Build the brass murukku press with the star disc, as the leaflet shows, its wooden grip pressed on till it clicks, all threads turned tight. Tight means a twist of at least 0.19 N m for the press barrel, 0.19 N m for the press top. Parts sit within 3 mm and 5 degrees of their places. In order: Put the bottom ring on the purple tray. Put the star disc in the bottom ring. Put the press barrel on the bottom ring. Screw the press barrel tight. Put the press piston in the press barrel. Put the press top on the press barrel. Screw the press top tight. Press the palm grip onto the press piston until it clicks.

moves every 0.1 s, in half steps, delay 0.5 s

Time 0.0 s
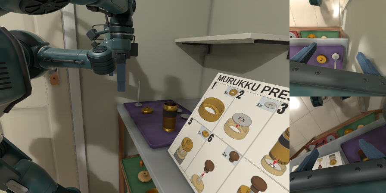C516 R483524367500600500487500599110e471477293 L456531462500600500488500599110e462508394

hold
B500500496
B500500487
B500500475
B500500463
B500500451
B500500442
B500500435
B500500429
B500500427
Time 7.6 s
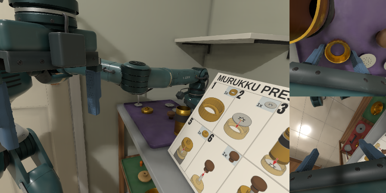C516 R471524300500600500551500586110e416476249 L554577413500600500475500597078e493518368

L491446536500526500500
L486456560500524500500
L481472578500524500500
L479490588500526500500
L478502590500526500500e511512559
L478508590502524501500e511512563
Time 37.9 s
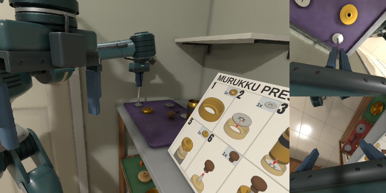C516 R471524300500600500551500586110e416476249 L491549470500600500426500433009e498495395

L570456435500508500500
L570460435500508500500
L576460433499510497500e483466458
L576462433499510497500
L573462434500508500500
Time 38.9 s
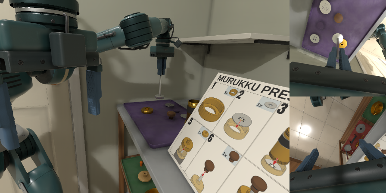C516 R471524300500600500551500586110e416476249 L523525441500600500417500445009e492484373

L567484437498508499500
L552504454501508498500
L535518470500508500500
L516516486498506499500
hold
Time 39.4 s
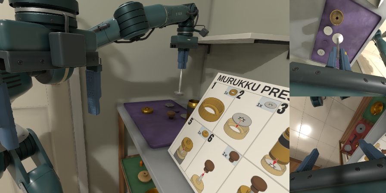C516 R471524300500600500551500586110e416476249 L543516422500600500413500451009e490479373

hold
hold
L503510499
L503518499
L503522499
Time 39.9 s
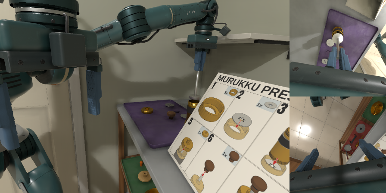C516 R472524300500600500551500586110e416476249 L553517412500600500410500457009e491480374

L500524500
L500536500
L500552500
L500566500
L500574500
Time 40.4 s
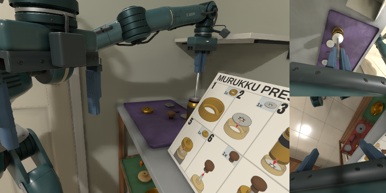C516 R471524300500600500551500586110e416476249 L554520412500600500410500457009e492482373

L500574500
L500568500
L500552500
L500534500
L500516500
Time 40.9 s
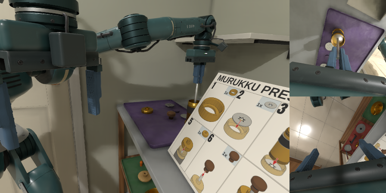C516 R471524300500600500551500586110e416476249 L554534412500600500410500457009e493490369

hold
hold
L500504500
L500502500500500500521
hold
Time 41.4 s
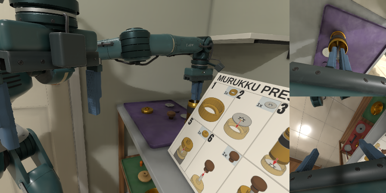C516 R471524300500600500551500586110e416476249 L554548412500600500410500457009e493496368

L501500498
hold
L500498500
hold
hold
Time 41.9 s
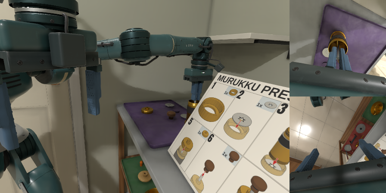C516 R471524300500600500551500586110e416477249 L554548412500600500410500457018e493496368

hold
L486494524500484500540
L469490549500468500540
L451498563500462500540
L437510565500462500540
L427528557500462500534
L422544549499464502500
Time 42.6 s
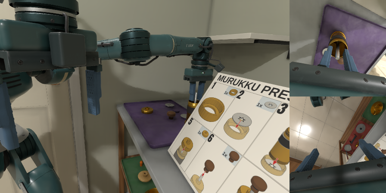C516 R472524300500600500551500586110e416476249 L553547414500600500412500453034e493495368

L422550544501464503500
L423548542502462501500
L421546543500462500500
L419542547500464500500
L422536549499464502500
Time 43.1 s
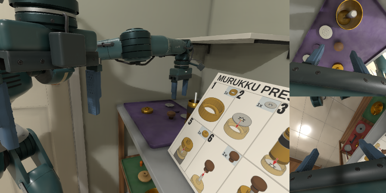C516 R471524300500600500551500586110e416476249 L535552430500600499435500424079e494497368

L428528547499464502500
L440520540500462500500
L459514529502466501500
L479506514502480501500
hold
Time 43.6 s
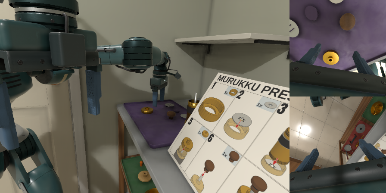C516 R471524300500600500551500586110e416477249 L513564443500600500466500406086e495502371

L500500500
hold
hold
hold
L502522501500500500495
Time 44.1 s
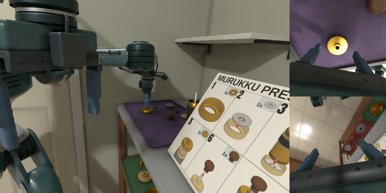C516 R471524300500600500551500586110e416476249 L504568450500600500489500401086e496503375

L502546501
L501548503
L500536500
L500520500
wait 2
L500500500500500500466
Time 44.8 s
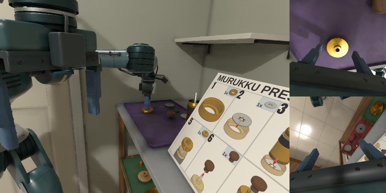C516 R471524300500600500551500586110e416476249 L504574450500600500489500401081e497507376

hold
hold
hold
hold
hold
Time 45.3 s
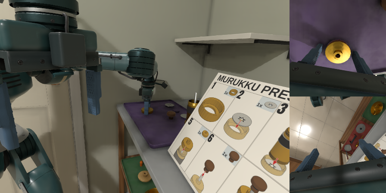C516 R471524300500600500551500586110e416476249 L504578450500600501489501401081e497508376

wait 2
L501478498500484500500
L504454496500468500500
L514436489500462500500
L524428483500462500500
L534428477500462500500
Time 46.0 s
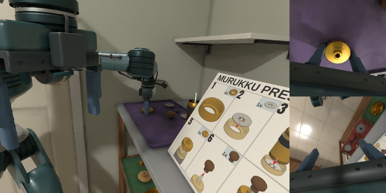C516 R471524300500600500551500586110e416476249 L504578450500600500489500401063e497508376

L542434469500462500500
L550440462499464502500
L554446460498464499500
L556452459498462499500
L559458458500462500500
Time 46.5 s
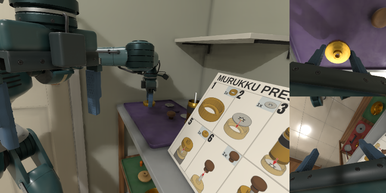C516 R471524300500600500551500586110e416476249 L508563447500600501519501402063e495500372

L560460456500462500500
L561462454500462500500
L563462453500462500500
L562464455501464498500
L562466455499462497500
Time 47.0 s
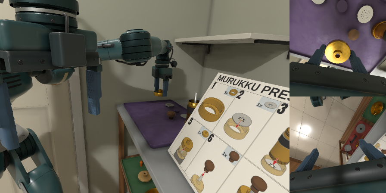C516 R471524300500600500551500586110e416476249 L522548436500600500552500415063e493495367

L563470453498462499500
L560478456500462500500
L554490460500462500500
L539504470498462499500
L524516483499466497500
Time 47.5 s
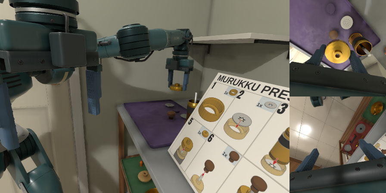C516 R471524300500600500551500586110e416476249 L539538424500600501579501439063e492492366

L511514492501480498500
L504504497500492500500
L500498500
hold
hold
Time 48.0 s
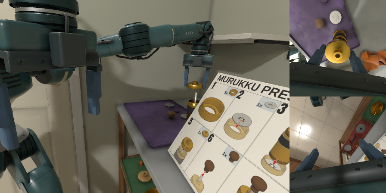C516 R471524300500600500551500586110e416476249 L553535413499600500596501470063e493493370

hold
L500510500
L498522499
L498528499
L499528502
L499528502
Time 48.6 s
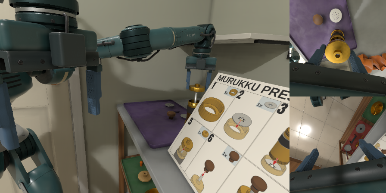C516 R471524300500600500551500586110e416476249 L554537413500600500597500477063e494493370

L500528500
L499528497
L498526499
L500526500
L500524500
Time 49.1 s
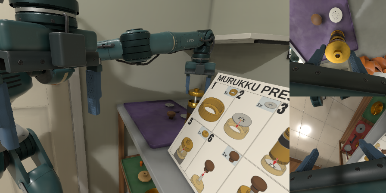C516 R471524300500600500551500586110e416476249 L554543413500600500597500477063e494497368

L500514500
hold
hold
L500512500498544499500
L500512500500588500500
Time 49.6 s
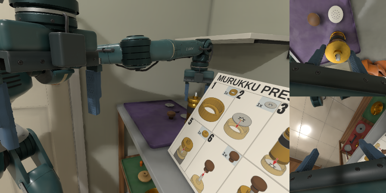C516 R471524300500600500551500586110e416476249 L554550413499600500597501477063e494500367

L500512500500604500500
L500512500500604500500
L500512500500604500500
L500512500499604502500
L500512500499604502500
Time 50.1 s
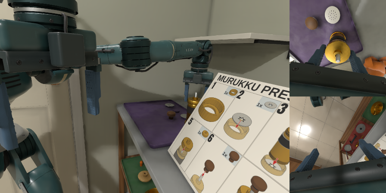C516 R471524300500600500551500586110e416477249 L554550413500600501584501447063e494500367

L500512500499604502500
L500512500500604500500
L500512500500604500500
L500512500501604503500
L500512500502604501500e501508498
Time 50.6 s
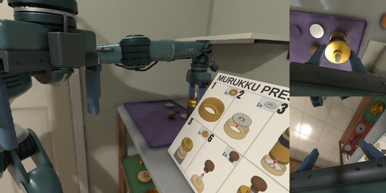C516 R471524300500600500551500586110e416477249 L554551412500600500502500400063e494499367

L499512502500606500500e501512498
L499512502500604500500e499506497
L499512502502604501500
L499512502502604501500
L499512502500604500500
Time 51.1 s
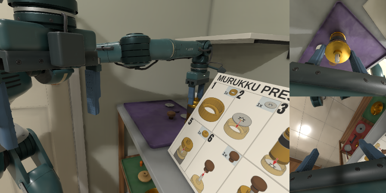C516 R471524300500600500551500586110e416477249 L554551412500600500418500443063e494499367

L499510502500598500500
L499506502500560500500
L499502502500520500511
L500500500
hold
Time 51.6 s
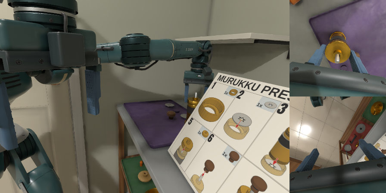C516 R471524300500600500551500586110e416477249 L553551412500600500407500538063e494499367

L500498500
L500500500500494500500
L500500500500454500500
L500500500500412500500
L500500500500394500500
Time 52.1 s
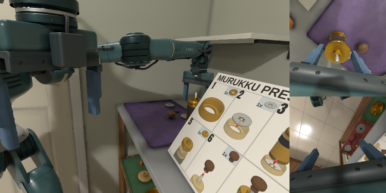C516 R471524300500600500551500586110e416477249 L553551412500600500421500561074e493498367

L500500500500392500500
L500500500500392500500
L500500500500390500500
L502500501500390500500
L502502501498392499500
